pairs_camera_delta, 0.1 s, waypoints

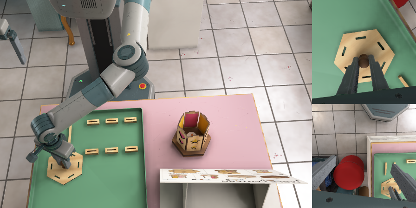R -524 -157 1199, 1 55 83, 99 9 -7, 128. L -338 218 1284, 1 56 83, -90 -36 25, 22. Base. Camera 2055, -1 -55 -83

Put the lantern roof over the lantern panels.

R: position x=+0 y=+0 z=+0 rotation rx=-0.1 ry=+0.0 rz=+0.0 | L: position x=+3 y=-11 z=-16 rotation rx=+0.0 ry=+0.3 rz=+0.0 grip=-12 | base forward=-1 left=+1 turn_left=+0.0
